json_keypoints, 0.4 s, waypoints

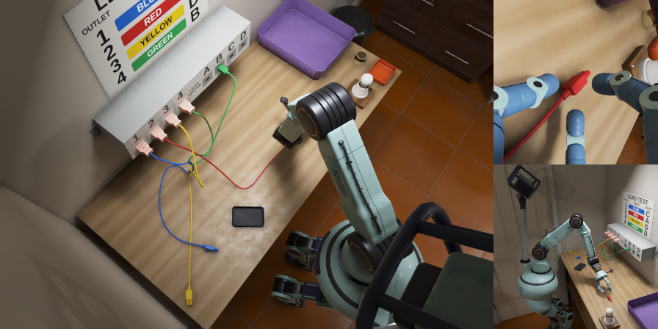R 238 -473 837, -15 -79 -59, -91 -13 40, 35, tips 0 -26 147, 22 12 147, -22 12 147. Base. Camera 267 280 1978, 9 -38 -92, -94 -33 4
{"arm": {"points": [255.9, -378.5, 908.1, 263.0, -469.9, 826.0, 213.4, -477.0, 847.7], "thumb": [0.0, -25.6, 146.7], "index": [22.1, 12.3, 146.8], "middle": [-21.8, 12.3, 147.0]}, "base": [0.0, 0.0, 0.000]}

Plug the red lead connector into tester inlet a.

{"arm": {"points": [247.2, -398.4, 881.2, 235.0, -495.4, 809.6, 203.8, -496.2, 824.1], "thumb": [0.0, -13.6, 141.7], "index": [7.7, 4.6, 139.8], "middle": [-6.4, 3.9, 140.0]}, "base": [0.2, 0.2, 0.000]}
